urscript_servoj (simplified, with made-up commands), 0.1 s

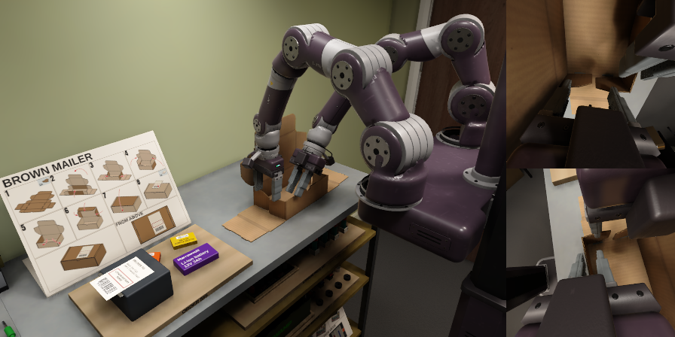R joints -19 20 75 56 69 37 -130, 412 67 81, 1 59 -81, 100 -1 0, 24. L joints -9 41 27 86 0 26 -85, 473 123 78, 1 0 -100, -100 7 -1, 71. Torso joints 776. Base. Camera -253 846 682, 66 -60 -46, -69 -73 -3
right: servoj([-0.3399, 0.3495, 1.3088, 0.9725, 1.2013, 0.6399, -2.2668])
right: rq_move(191)
left: servoj([-0.1577, 0.7113, 0.4716, 1.4951, 0.0017, 0.4506, -1.4806])
left: rq_move(63)
set_torso([0.776])
set_base([0.000, 0.000, 0.0000])

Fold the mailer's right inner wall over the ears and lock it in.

right: servoj([-0.2526, 0.2809, 1.2772, 1.0612, 1.1180, 0.6388, -2.1787])
left: servoj([-0.1559, 0.7399, 0.4708, 1.4763, 0.0033, 0.4607, -1.4814])
left: rq_move(62)
set_base([0.000, 0.000, -0.0001])
